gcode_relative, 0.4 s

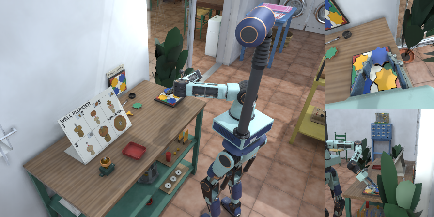R 671 8 61, 69 24 -68, 32 -95 0, 54. Base. Camera -627 1073 1153, 64 -48 -61, -60 -80 0

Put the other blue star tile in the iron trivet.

G91 G1 X-0.7 Y-1.2 Z-7.2 A0.7 B0.2 C0.5 S44.4
